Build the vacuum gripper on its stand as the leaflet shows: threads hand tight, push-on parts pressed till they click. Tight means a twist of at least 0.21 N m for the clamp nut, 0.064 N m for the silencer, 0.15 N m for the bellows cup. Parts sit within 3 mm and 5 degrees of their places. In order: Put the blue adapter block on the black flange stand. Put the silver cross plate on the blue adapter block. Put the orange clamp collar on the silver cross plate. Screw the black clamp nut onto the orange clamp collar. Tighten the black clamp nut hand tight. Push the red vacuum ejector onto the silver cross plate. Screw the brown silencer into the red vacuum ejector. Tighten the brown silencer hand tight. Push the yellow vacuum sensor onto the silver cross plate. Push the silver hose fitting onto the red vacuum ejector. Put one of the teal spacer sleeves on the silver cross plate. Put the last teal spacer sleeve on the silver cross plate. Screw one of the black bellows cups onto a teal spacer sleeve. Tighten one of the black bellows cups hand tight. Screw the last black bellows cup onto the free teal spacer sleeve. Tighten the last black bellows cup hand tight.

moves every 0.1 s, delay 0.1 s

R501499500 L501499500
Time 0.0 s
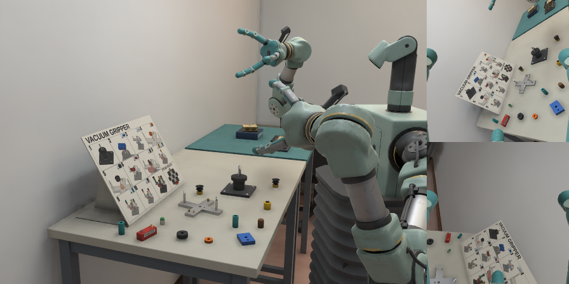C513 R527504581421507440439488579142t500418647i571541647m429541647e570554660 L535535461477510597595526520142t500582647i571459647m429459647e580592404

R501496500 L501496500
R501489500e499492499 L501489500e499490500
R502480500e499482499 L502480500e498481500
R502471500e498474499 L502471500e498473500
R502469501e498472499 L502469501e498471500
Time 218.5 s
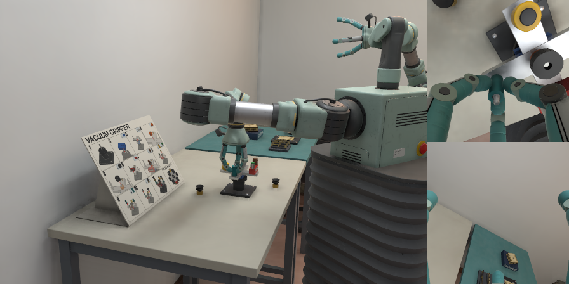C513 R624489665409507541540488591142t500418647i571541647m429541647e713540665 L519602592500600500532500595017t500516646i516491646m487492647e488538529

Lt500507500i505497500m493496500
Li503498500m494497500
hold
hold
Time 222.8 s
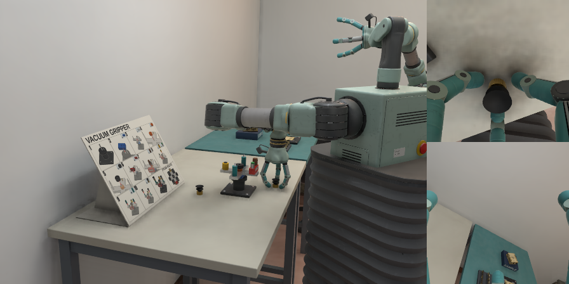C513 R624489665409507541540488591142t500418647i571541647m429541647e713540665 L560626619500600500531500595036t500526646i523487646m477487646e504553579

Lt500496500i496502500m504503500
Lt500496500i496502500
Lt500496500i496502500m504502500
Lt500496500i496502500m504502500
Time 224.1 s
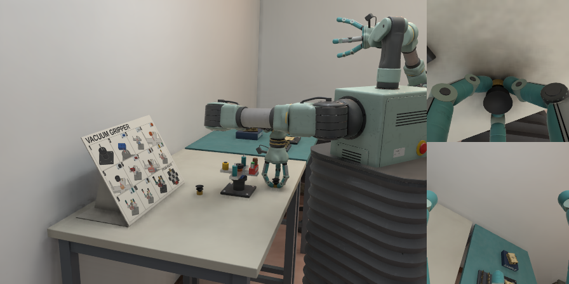C513 R624489665409507541540488591142t500418647i571541647m429541647e713540665 L560626619501600500530500595016t500516646i514492646m486492646e504553579

L498479499500476500500
L497474499500465500500
L495471499500457500500
L493469499500452500500
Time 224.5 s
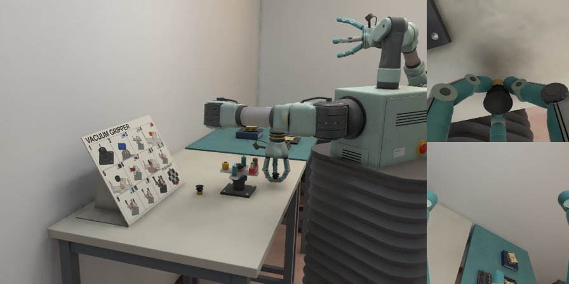C513 R624489665409507541540488591142t500418647i571541647m429541647e713540665 L559619619500600500502500600016t500516646i514492646m486492646e503552578

L490469499500450500500
L487469499500449500500
L484470499500448500500
L482471500500448500500
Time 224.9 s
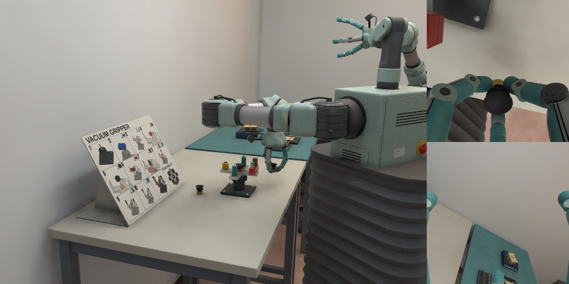C513 R624489665409507541540488591142t500418647i571541647m429541647e713540665 L556610619500600500448500586016t500516646i514492646m486492646e501550575

L481473500500448500500
L479474500499448500500
L478476500499448500500
L476477500499448500500
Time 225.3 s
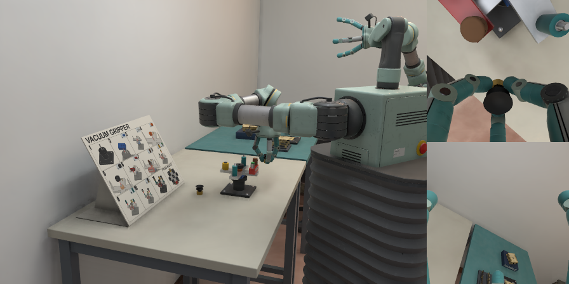C513 R624489665409507541540488591142t500418647i571541647m429541647e713540665 L549601620500600500409500542016t500516646i514492646m486492646e499548571

L476478500500449500500
L475478500500449500500
L474479500500449500500
L474480500500448500500
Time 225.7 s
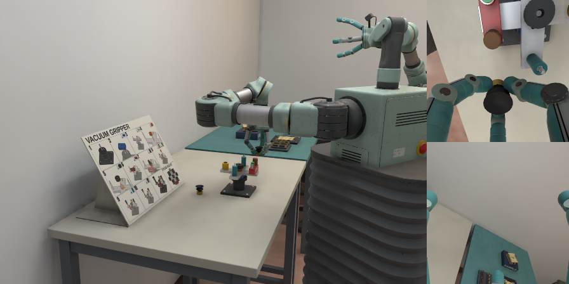C513 R624489665409507541540488591142t500418647i571541647m429541647e713540665 L540593621501600500403501477016t500516646i514492646m486492646e497547566

L473481500500448501500
L474486500500451501500
L475492500500455500500
L481502500500463500500
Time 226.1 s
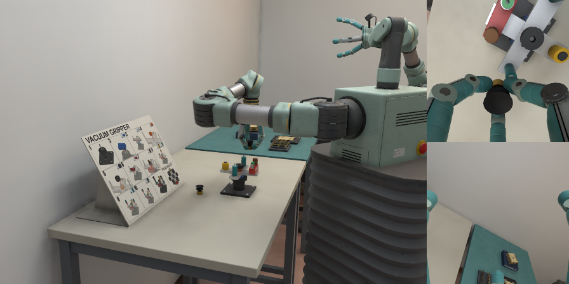C513 R624489665409507541540488591142t500418647i571541647m429541647e713540665 L532588621500600500430500428016t500516646i514492646m486492646e495546563

L487511500500471500500
L494514499500481501500
hold
L500503499500496500500i490504496
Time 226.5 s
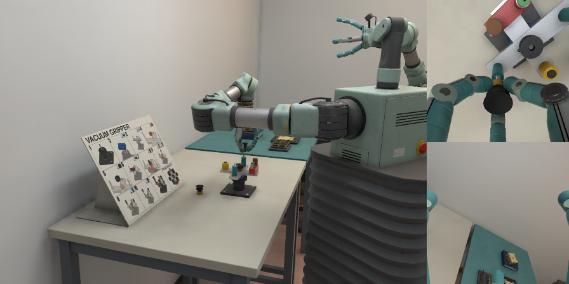C513 R624489665409507541540488591142t500418647i571541647m429541647e713540665 L528592621500600500451500413016t500516646i514492646m486492646e495549562

hold
hold
hold
L501500498
L501502498
